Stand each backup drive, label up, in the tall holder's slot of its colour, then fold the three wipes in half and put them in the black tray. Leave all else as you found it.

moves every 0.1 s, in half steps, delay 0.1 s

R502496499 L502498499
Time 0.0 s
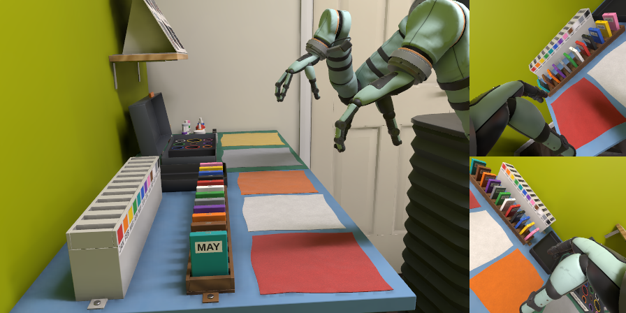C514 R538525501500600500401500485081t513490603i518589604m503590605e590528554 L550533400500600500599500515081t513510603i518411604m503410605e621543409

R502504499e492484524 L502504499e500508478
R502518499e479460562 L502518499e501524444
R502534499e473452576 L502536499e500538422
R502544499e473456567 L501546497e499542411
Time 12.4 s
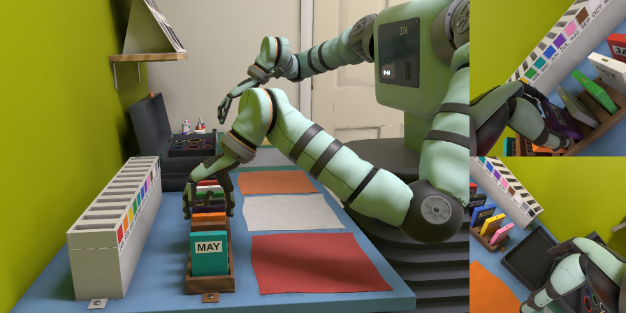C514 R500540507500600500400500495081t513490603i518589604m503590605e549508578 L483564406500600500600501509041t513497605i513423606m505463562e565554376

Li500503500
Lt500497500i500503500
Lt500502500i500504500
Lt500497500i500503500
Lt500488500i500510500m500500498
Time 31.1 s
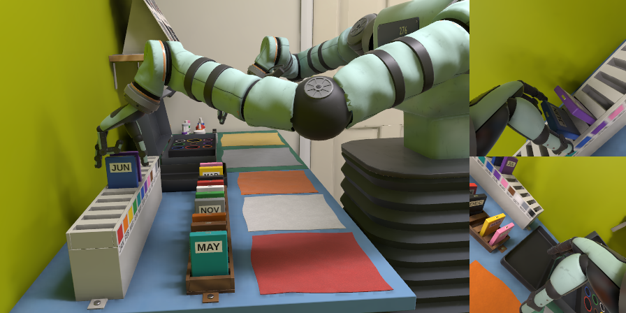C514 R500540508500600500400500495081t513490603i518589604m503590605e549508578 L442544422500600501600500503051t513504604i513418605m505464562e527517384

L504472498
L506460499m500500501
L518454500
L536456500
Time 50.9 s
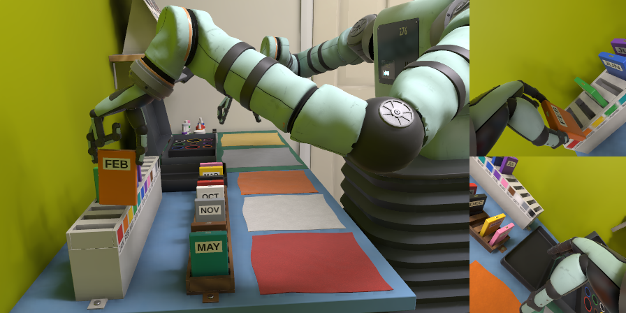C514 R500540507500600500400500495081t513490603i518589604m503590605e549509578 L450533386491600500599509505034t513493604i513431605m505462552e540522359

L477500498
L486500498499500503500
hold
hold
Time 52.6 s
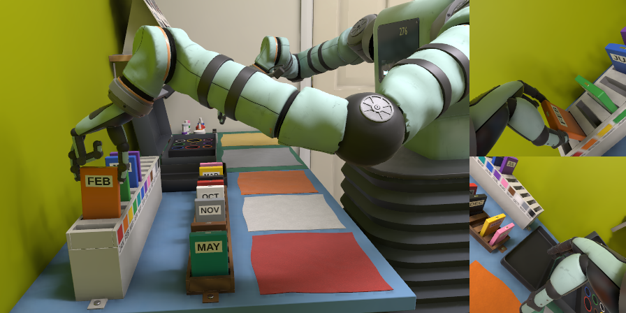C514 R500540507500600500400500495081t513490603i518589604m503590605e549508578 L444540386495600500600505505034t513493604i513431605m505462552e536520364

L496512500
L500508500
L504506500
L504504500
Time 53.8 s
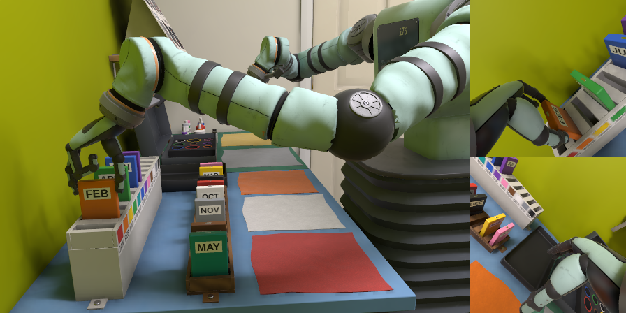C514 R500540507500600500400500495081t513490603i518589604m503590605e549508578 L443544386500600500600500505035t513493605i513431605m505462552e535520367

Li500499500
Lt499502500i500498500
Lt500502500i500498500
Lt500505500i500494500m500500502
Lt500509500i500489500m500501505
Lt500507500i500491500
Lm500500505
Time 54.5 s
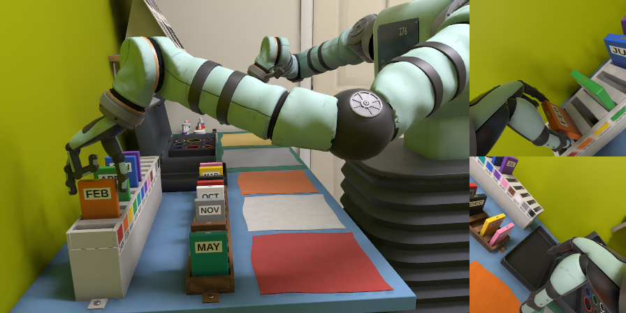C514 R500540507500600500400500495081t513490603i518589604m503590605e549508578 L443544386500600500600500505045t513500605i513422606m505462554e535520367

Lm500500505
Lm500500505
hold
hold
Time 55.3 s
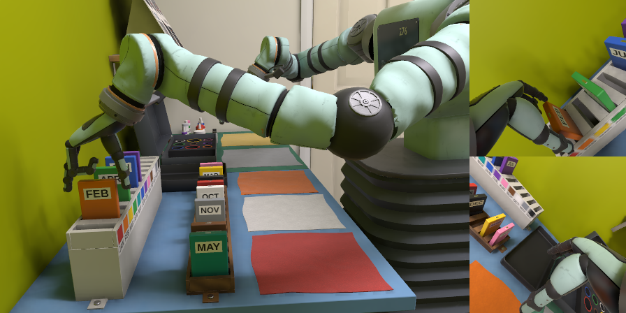C514 R500540507500600500400500495081t513490603i518589604m503590605e549508578 L443543386500600500600500505051t513504605i513417605m505463562e534519367

L522454500
L538456501
L562472503
L581490502
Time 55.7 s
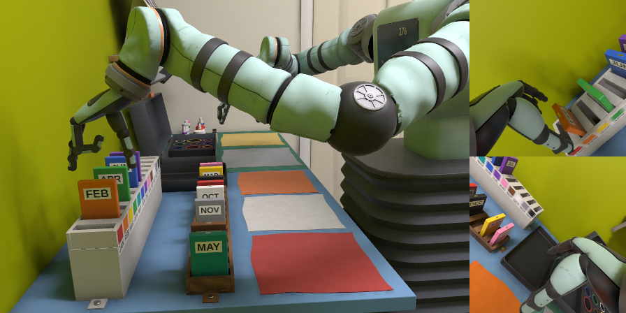C514 R500540507500600500400500495081t513490603i518589604m503590605e549508578 L446535386500600500600500505051t513504605i513417605m505463562e535518364

L589500501
L590504498e550534466
L584522490
L575538481
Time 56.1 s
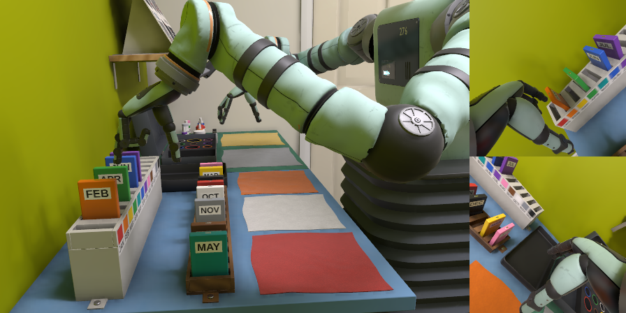C514 R500540507500600500400500495081t513490603i518589604m503590605e549508578 L465533386499600500600501505051t513504605i513417605m505463562e546525355

L569548473
L566552470
L553560476
L539566483
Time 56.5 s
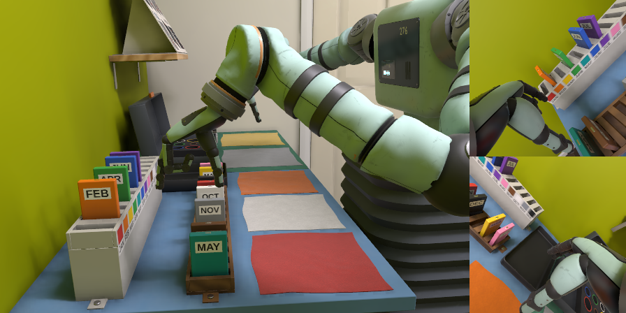C514 R500540507500600500400500495081t513490603i518589604m503590605e549509578 L480544381499600500600501505051t513504605i513417605m505463562e561532348

L521564492
L508556498
L502544499
L500534500
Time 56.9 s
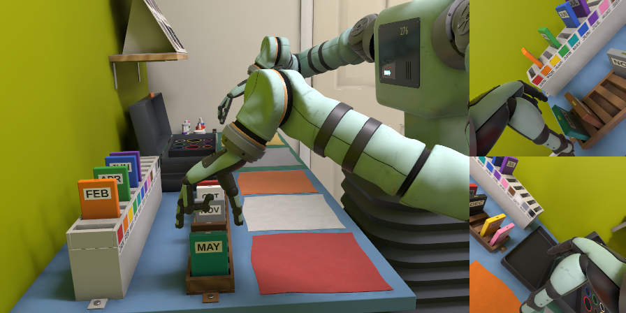C514 R500540507500600500400500495081t513490603i518589604m503590605e549509578 L485558379500600500600500504051t513504605i513417605m505463562e571538347

L503522501
L503514501
hold
hold
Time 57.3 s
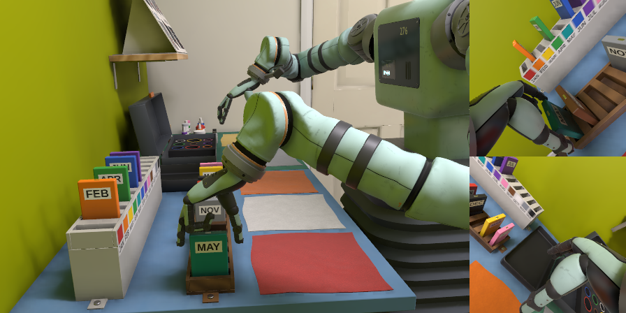C514 R500540507500600500400500495081t513490603i518589604m503590605e549509578 L485564379500600500600500505051t513504605i513417605m505463562e573541349

hold
Lt500495500i500505500
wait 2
Lt500496500i500504500
Lt500496500i500504500
Lt500496500i500504500
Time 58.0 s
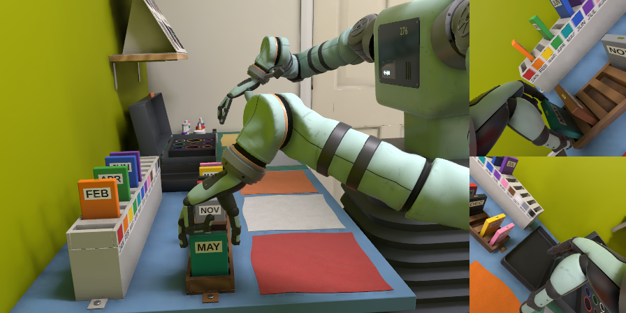C514 R500540507500600500400500495081t513490603i518589604m503590605e549509578 L485564379500600500600500505043t513499605i513423605m505463562e573541349

Lt500496500i500504500
Lt500497500i500505500
Lt500497500
Lt500501500i500501500
Lt500493500i500507500m500500499
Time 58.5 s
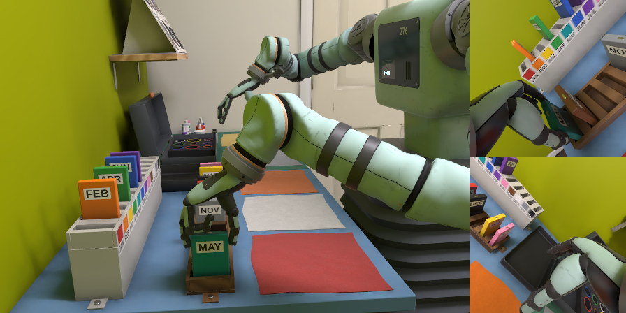C514 R500540507500600500400500495081t513490603i518589604m503590605e549509578 L485564379500600500600500505037t513495605i513428605m505463562e573541349

Lt501485499i501515499m500500497
Lt501479498i501520497
Lm500500497
Lt501478497i502521496m500500497
Li502521497
Lm500500497
hold
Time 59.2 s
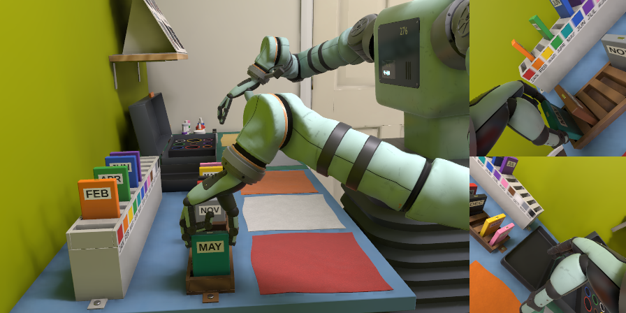C514 R500540507500600500400500495081t513490603i518589604m503590605e549509578 L485564379500600500600500505034t513493605i513430605m505463557e573541349

hold
L502490499m500500498
L502482499
L503470501e491496500
L503456501m500499498
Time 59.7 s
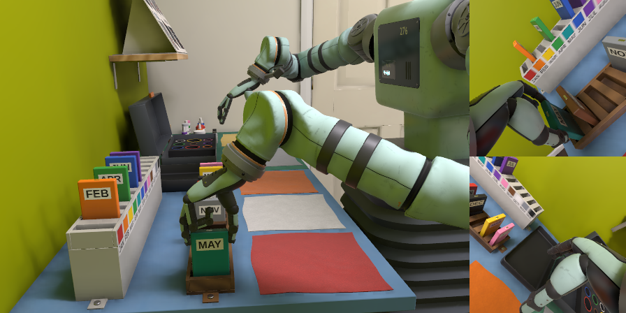C514 R500540507500600500400500495081t513490603i518589604m503590605e549509578 L485563379500600500600500504034t513493605i512430605m505463554e572540348

L502442499
L502430499
L501420502
L498416505
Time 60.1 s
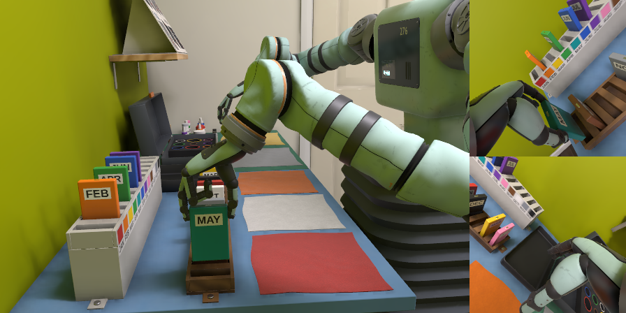C514 R500540507500600500400500495081t513490603i518589604m503590605e549509578 L485551379500600500600500505034t513493605i512430605m505462553e568536346

L487426524499500503500
L476440547
L466462563500500504500e437490540
L460482573501500506500
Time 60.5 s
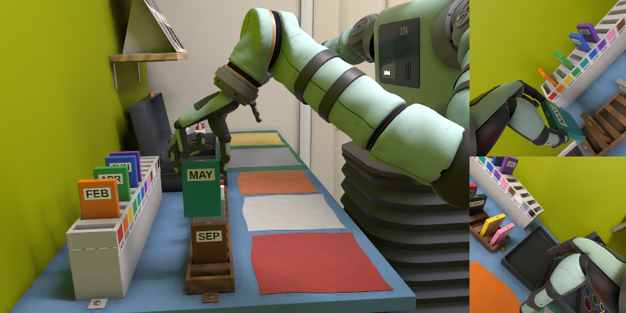C514 R500540507500600500400500495081t513490603i518589604m503590605e549509578 L482536384499600499600501505034t513493605i512430605m505462552e558528346

L458490578501500506500
L458488578501500506500
L459488576499500507500
L456490573499500507500
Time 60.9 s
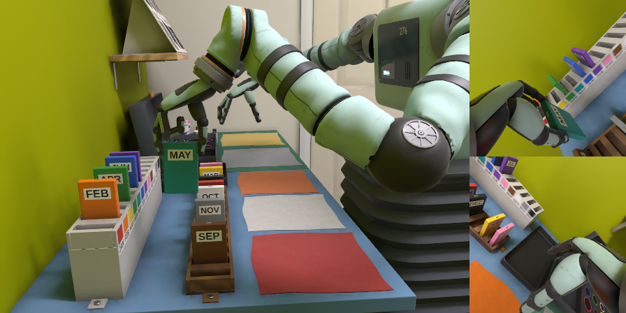C514 R500540507500600500400500495081t513490603i518589604m503590605e549508578 L472533401495600500600505505034t513493605i512430605m505462552e545527358

L443494557501502506500
L431500536501502506500
L429502515501500506500t500479497
L433504499
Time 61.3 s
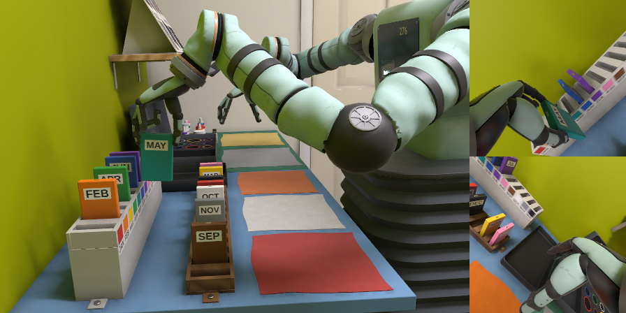C514 R500540508500600500400500495081t513490603i518589604m503590605e549508578 L459532413491600499600509504034t513493605i512430605m505462552e536524370

L445504493
L457502494
L471500496
L483498497
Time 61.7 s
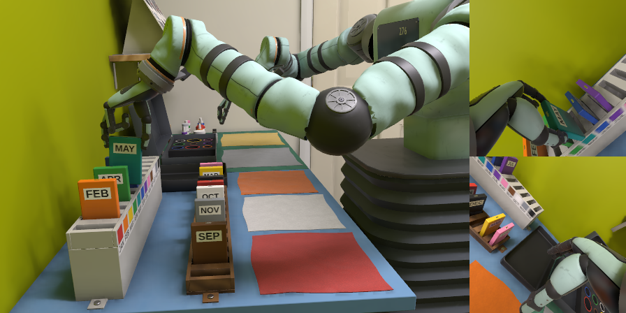C514 R500540507500600500400500495081t513490603i518589604m503590605e549508578 L446533413490600499599510505034t512493605i512430605m505462552e531519375

L494498496
hold
hold
hold
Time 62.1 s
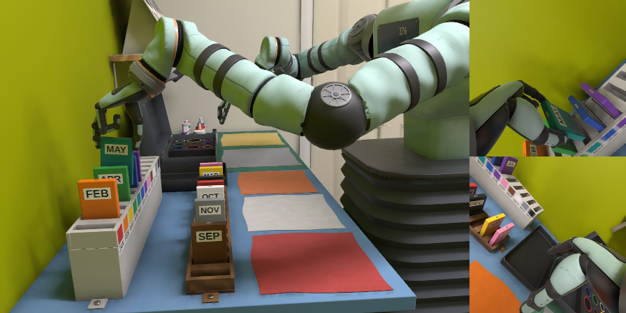C514 R500540507500600500400500495081t513490603i518589604m503590605e549508578 L444534413490599499599510504034t512493605i512430605m505462552e530518376

L501508497503500501500
L500516496
L501514497503500501500
L504510498
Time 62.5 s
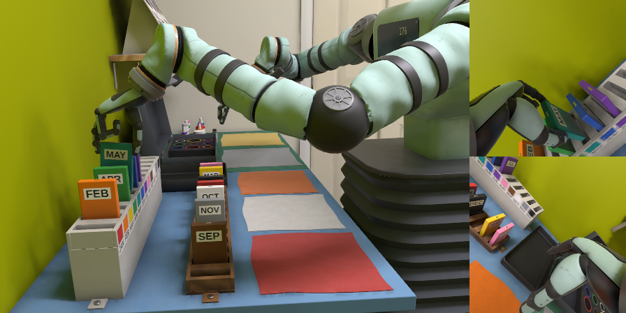C514 R500540507500600500400500495081t513490603i518589604m503590605e549508578 L443536413489599501599511505034t512493605i512430605m505462552e531519376

L504506498
L504504498
L504502500
L504502500501500497500
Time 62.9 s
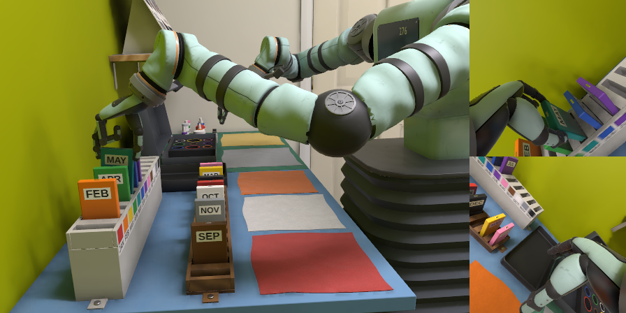C514 R500540507500600500400500495081t513490603i518589604m503590605e549508578 L444538413489599501599511505034t512493605i512430605m505462552e531521375

L499504498500500491500
L495506498501500488500
L493508499501500488500
L493512499499500489500
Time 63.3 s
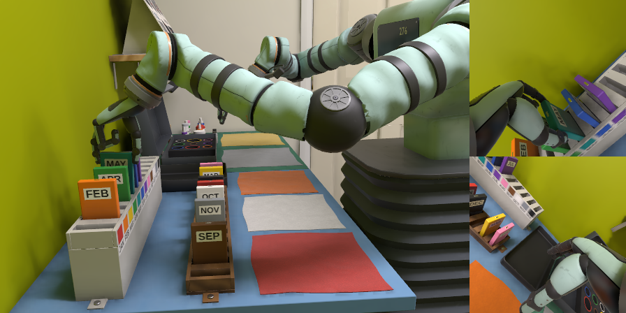C514 R500540507500600500400500495081t513490603i518589604m503590605e549508578 L443540413496600502600504505034t512493605i512430605m505462552e530519377

L497512499
L502508499
L504508498
L504504498
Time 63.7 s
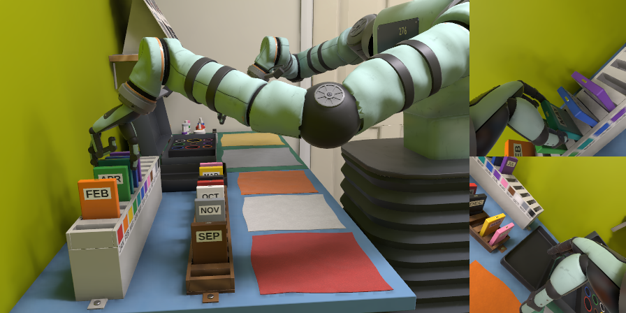C514 R500540507500600500400500495081t513490603i518589604m503590605e549508578 L442544413500600501600500505034t512493605i512430605m505462552e529518379

L504500498
L502498499
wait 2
Lt501484498i502517498
Lt500495500i500506500
Lt500501500i500499500
Lt500501500
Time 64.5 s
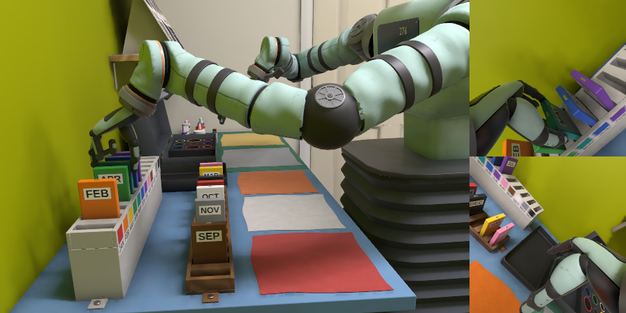C514 R500540507500600500400500495081t513490603i518589604m503590605e549508578 L442544413500600501600500505035t512494604i513430605m505462552e529519379

Lt500501500i500498500
Lt500502500i500498500
Lt500505500i500494500m500500501
Lt500510500i500490500m500501505
Lt500508500
Lt501504500m500500505
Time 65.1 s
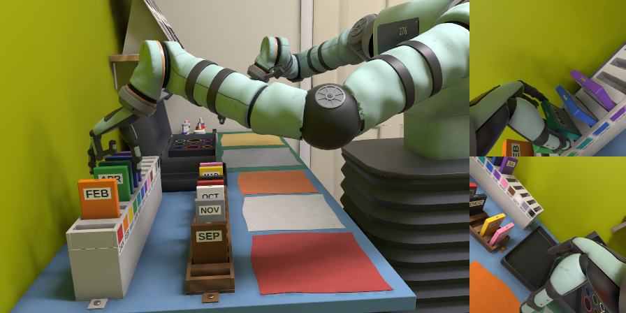C514 R500540507500600500400500495081t513490603i518589604m503590605e549508578 L442544413500600501600500505048t512502605i512420606m505463555e529519379

Lm500500505
hold
Lm500501504
hold
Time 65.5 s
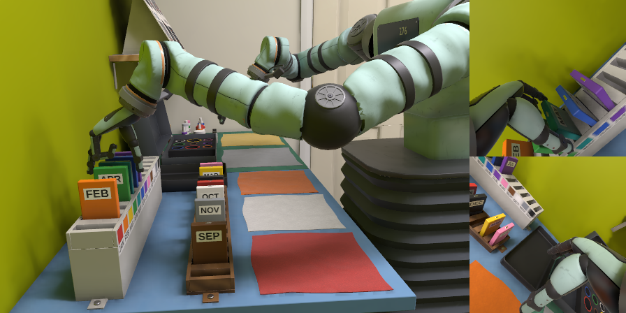C514 R500540507500600500400500495081t513490603i518589604m503590605e549508578 L442544413500600501600500505051t513504605i512417605m505463561e529519379

hold
L504490498
L504482498
L502470499
L504460500
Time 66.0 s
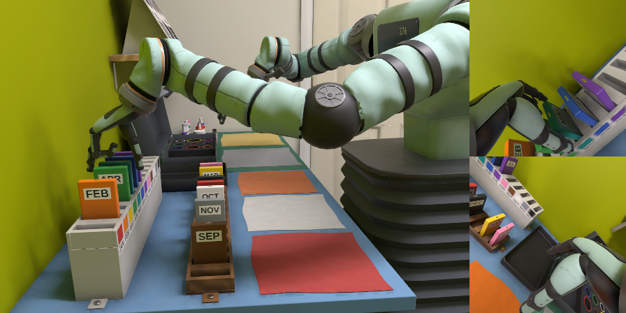C514 R500540507500600500400500495081t513490603i518589604m503590605e549508578 L442543413499600501600500505050t513504605i512417605m505464563e529518379

L520454499
L538454501
L563470502
L583490502
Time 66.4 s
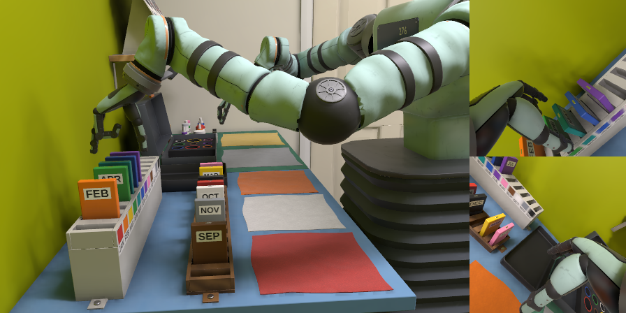C514 R500540508500600500400500495081t513490603i518589604m503590605e549508578 L446534413499600501600501505051t513504605i512417605m505464563e529517377

L589500499
L588504493498500496500
L578514473
L564526453
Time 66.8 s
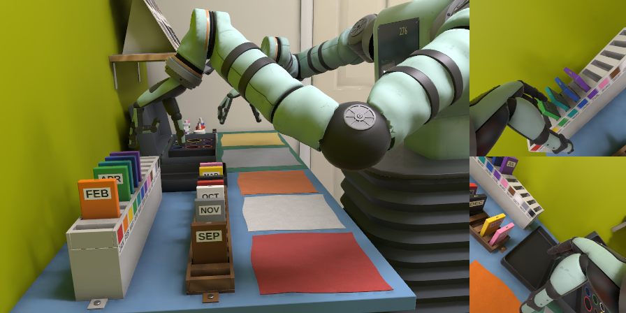C514 R500540507500600500400500495081t513490603i518589604m503590605e549508578 L464533413499600500600501505051t513504605i512417605m505464563e537525369

L555534440
L550536433499500498500
L549538432
L548538434
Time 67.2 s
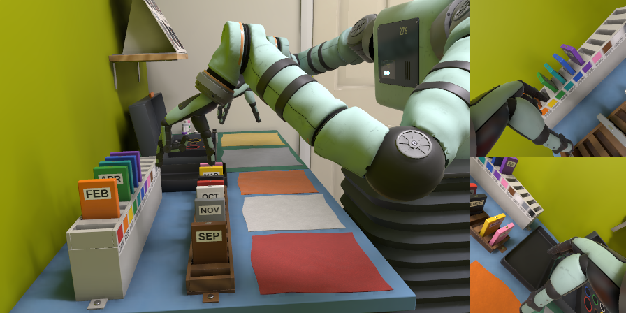C514 R500540507500600500400500495081t513490603i518589604m503590605e549508578 L476540400499600500600501505051t513504605i512417605m505464563e549532358

L539546448
L528556462
L516558479
L508556494
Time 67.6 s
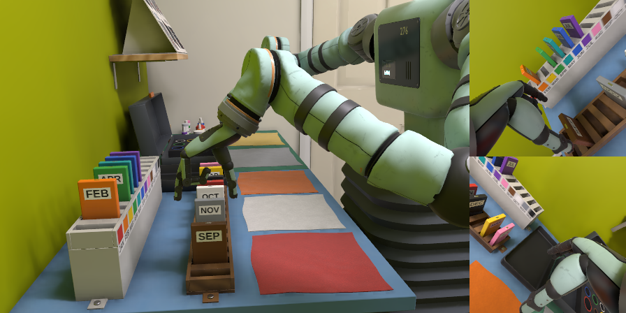C514 R500540507500600500400500495081t513490603i518589604m503590605e549509578 L484551389499600500600501505051t513504605i512417605m505464563e563536350

L503546501
L501532502
L502520499
L502516499
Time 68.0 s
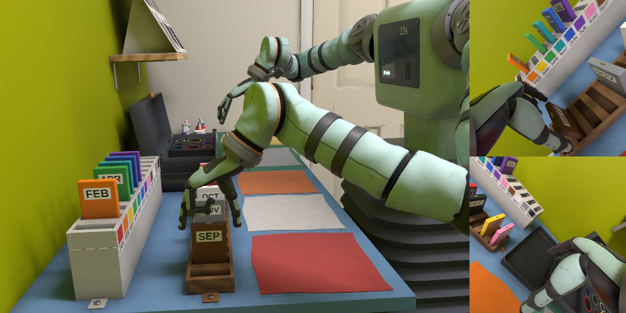C514 R500540507500600500400500495081t513490603i518589604m503590605e549509578 L485562388500600500600500505051t513504605i512417605m505464563e568540351

hold
hold
L503496501
Lt500495500i500505500
hold
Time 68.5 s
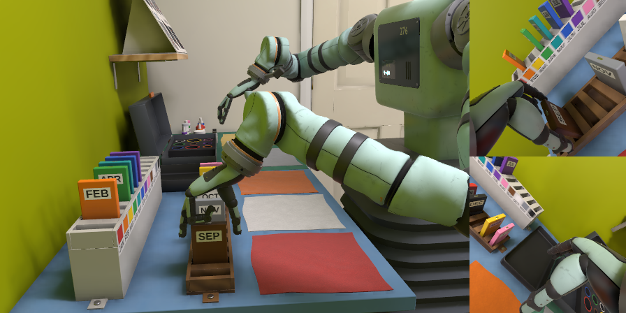C514 R500540507500600500400500495081t513490603i518589604m503590605e549509578 L485564388500600500600500505051t513504605i512417605m505464563e569541351

hold
Lt500496500i500504500
Lt500496500i500504500
Lt500496500i500504500
Lt500496500i500504500
Lt500497500i500504500
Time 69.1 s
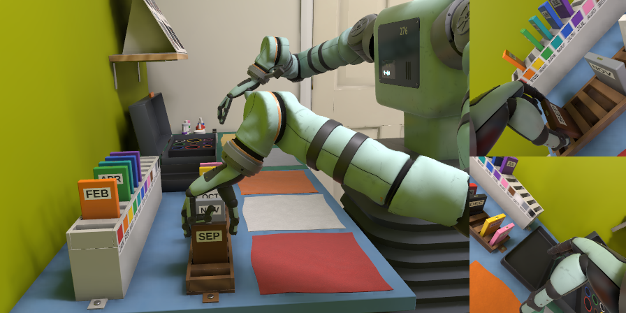C514 R500540507500600500400500495081t513490603i518589604m503590605e549509578 L485564388500600500600500505039t513496605i512426605m505464563e569541351

Lt500497500i500504500
Lt500501500i501500500
Lt500493500i501508500m500500499
Lt500485499i501515499m500500497
Lt501479498i501520498
